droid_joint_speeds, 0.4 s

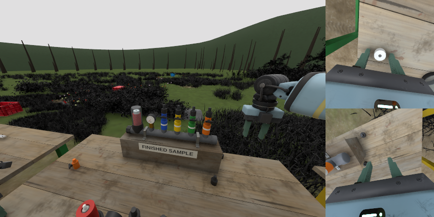R joints 144 44 -108 67 -74 97 -140, 602 -381 230, 0 -1 -100, -32 -95 1, 45. L joints 117 84 -99 87 91 -78 -10, 437 595 17, 1 -1 -100, -21 -98 0, 54. Torso joints 380. Base. Camera 217 0 501, 93 0 -37, 0 -100 0

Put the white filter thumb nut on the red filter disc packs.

[0.00, 0.00, 0.00, 0.00, 0.00, 0.00, 0.00, 0.59, 0.00, 0.00, 0.00, 0.00, 0.00, 0.00, 0.00, 0.90, 0.000, 0.000, 0.000, 0.000]
